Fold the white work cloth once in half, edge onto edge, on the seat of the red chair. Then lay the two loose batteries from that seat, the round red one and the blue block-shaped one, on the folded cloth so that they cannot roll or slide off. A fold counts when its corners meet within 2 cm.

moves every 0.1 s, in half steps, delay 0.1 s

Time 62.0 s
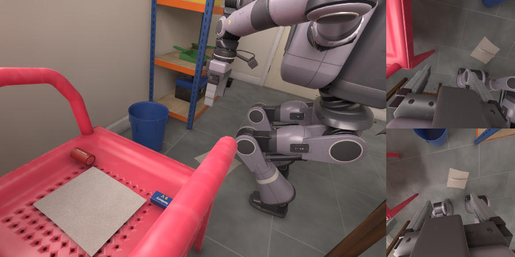C532 R539546485500600500542500591094e581486543 L527564401500600499541501591094e553485339

hold
R500498500 L500502500
Re500504500 L500510500e500510500
Re503510499 L500520500e500522500
Re503514499 L500528500e501530498
Re504516497 L500532500e500532500
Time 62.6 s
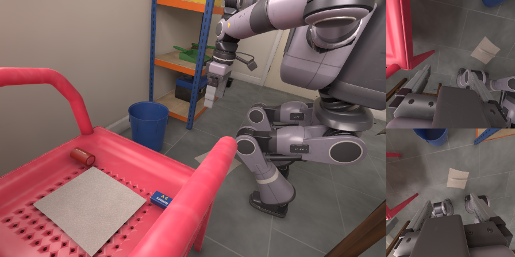C532 R539546485500600500542500591094e582488542 L527568401500600499541501591094e553489339

Re504518497 L500534500e500534500
Re504518497 L500532500e501534498
R501500498e502514497 L500526500e501530498
Re501512498 L500520500e500522500
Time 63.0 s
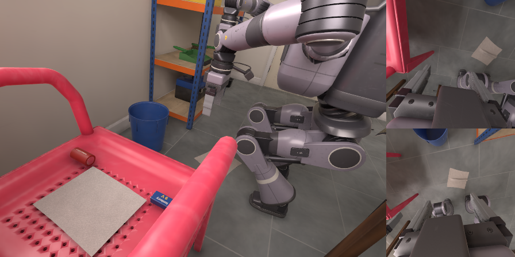C532 R538546485500600500542500591094e582492542 L527575401500600499541501591094e553496339

R500502500 L500512500e500512500
hold
hold
hold
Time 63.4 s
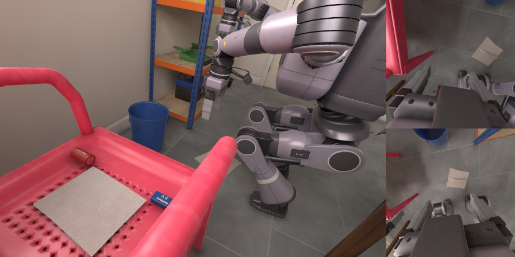C532 R538546485500600500542500591094e582493542 L527577401500600499541501591094e553498339

hold
L485502485501494503500
L470502467503488504500
L454502451503480506500
L440504439503474511500
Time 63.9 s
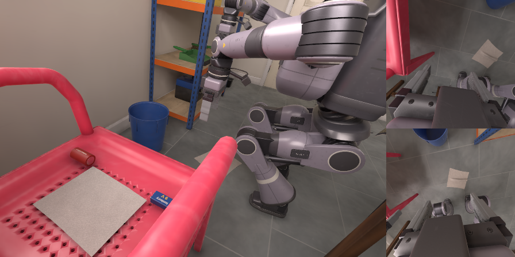C532 R538546485500600500542500591094e582493542 L522577396498600500535501594094e559508334

L437506433502470513500
L437506428502466513500
L439504429500464512500
L441504433499464513500e517522498
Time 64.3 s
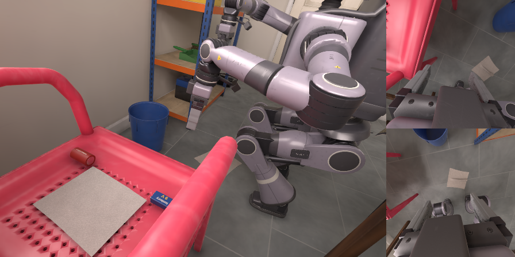C532 R538546485500600500542500591094e582493542 L509578382489599501512500599094e568530332

L443504434499464513500e510510499
L444504437499464513500
L444504437497464514500
L445502439497464514500
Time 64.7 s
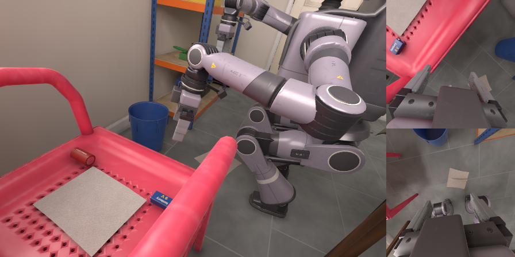C532 R538546485500600500542500591094e582493542 L497579367480598497485500599094e569532331

L447502439498466512500
L447502439497466514490
L448504441495464513500
L448504441494466510481e473460503
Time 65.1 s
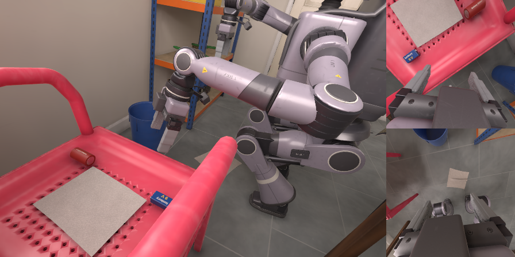C532 R538546485500600500542500591094e582493542 L485580354472595488460500591094e566529332

L451504445494468510500
L453502444494470510471
L451502440494470510500
L446502438491468511490
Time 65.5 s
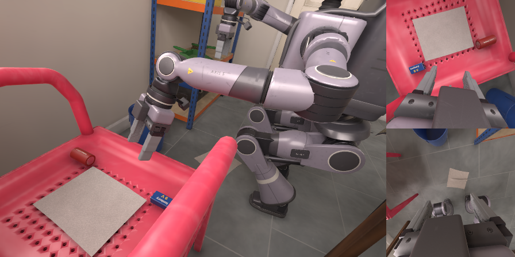C532 R538546485500600500542500591094e582493542 L475580340469592476439500579065e560526334

L441504433490466510500
L440504427491466509500
L444514432491468509500
L452526443492472507500
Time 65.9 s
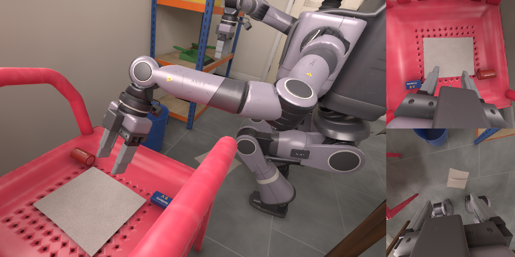C532 R538546485500600500542500591094e582493542 L463581325471588463420500560055e549536346

L468536464493478505500
L485542485494484503500
L497534496495490502500
hold
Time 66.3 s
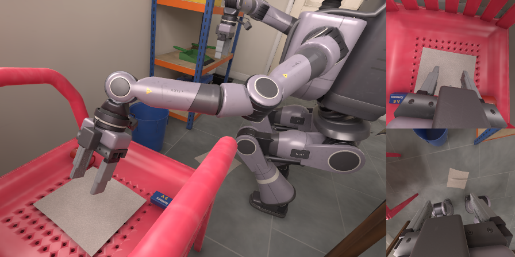C532 R538546485500600500542500591094e582493542 L457589318475585454412500548055e542539354

hold
hold
L499502502
Le500486491
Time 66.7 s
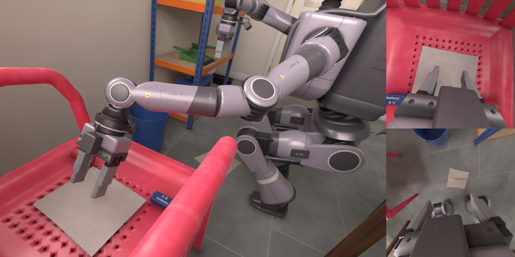C532 R538546485500600500542500591094e582493542 L457590318475585453412500547055e542539354

Le502474485
Le501474487
L501500503e501480489
Le500480491
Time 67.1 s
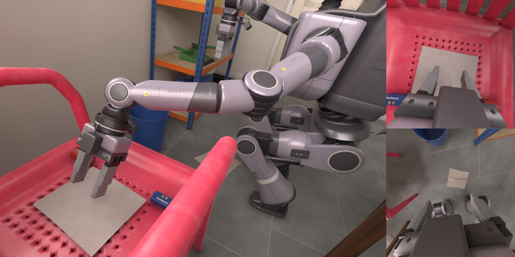C532 R538546485500600500542500591094e582493542 L457590318475585453412500547055e542534352

Le499478493
Le498478495
Le497480496
Le497480498
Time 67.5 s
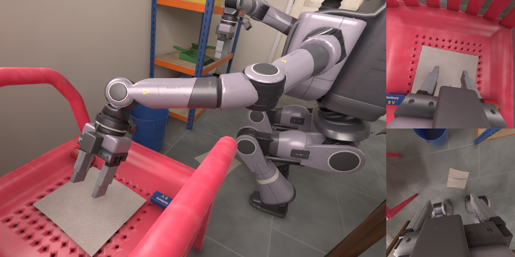C532 R538546485500600500542500591094e582493542 L457590318475585453412500547055e541530350

L500500500e497480498
L500502500500502500500e499482497
Le494482499
hold
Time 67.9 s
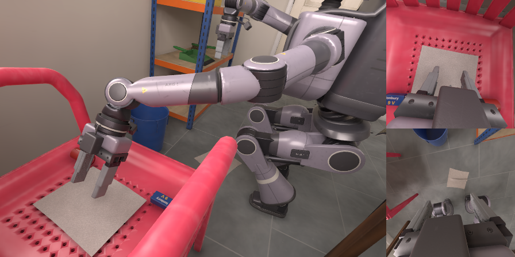C532 R538546485500600500542500591094e582493542 L457590318475585453412500547055e540525350

Le495482502
L502500501
Le495478502
hold
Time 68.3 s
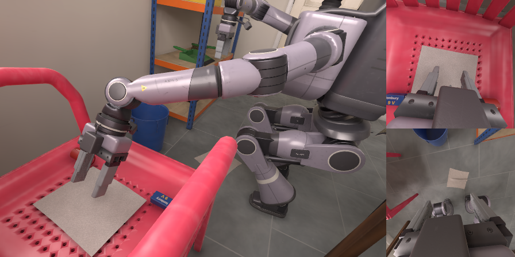C532 R538546485500600500542500591094e582493542 L457590318475585453412500547055e540522350

Le491482504
Le490480506
Le489480508
hold
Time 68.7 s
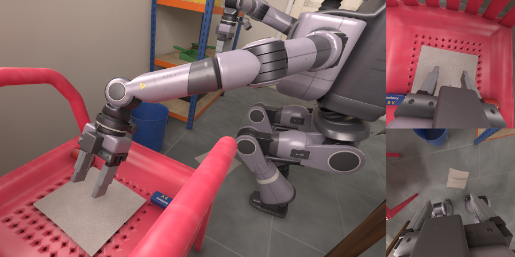C532 R538546485500600500542500591094e582493542 L457590318474585453412499547055e538518351

L503502499e492484507
L503502499e490484506
Le493490508
L500500500501500498500
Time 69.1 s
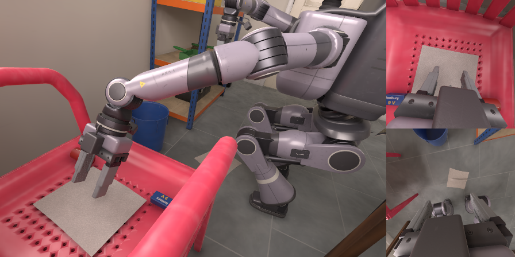C532 R538546485501600500542500591094e582494542 L457590318474585453412499548055e537515353

hold
R500500500
hold
L500506496
L500518488
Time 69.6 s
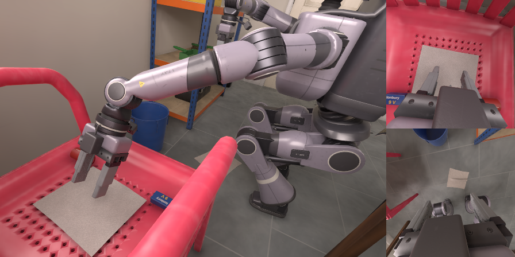C532 R538546485500600500542500591094e582493542 L457590318475585454412500547055e537515353

L499530486
L499536486
L500534488
L501530494
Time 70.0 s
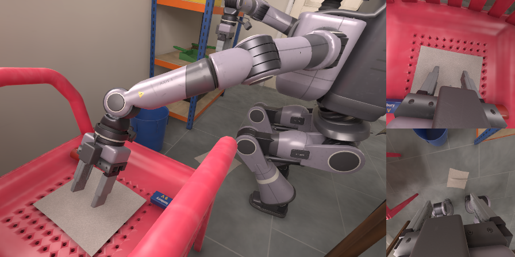C532 R538546485500600500542500591094e582493542 L457596315475585454412500548055e535521356

L501522498
L500516500
L498510499
L500510500500500500500
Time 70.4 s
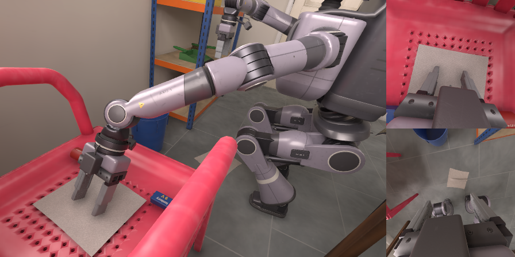C532 R539546485500600500542500591094e582493542 L457600314475585453412500548055e534524358

hold
hold
hold
hold
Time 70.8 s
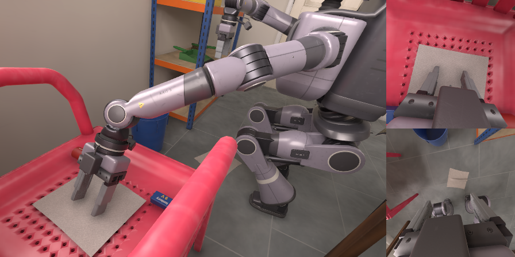C532 R539546485500600500542500591094e582493542 L457600314475584453412500547055e534524358

hold
hold
hold
hold
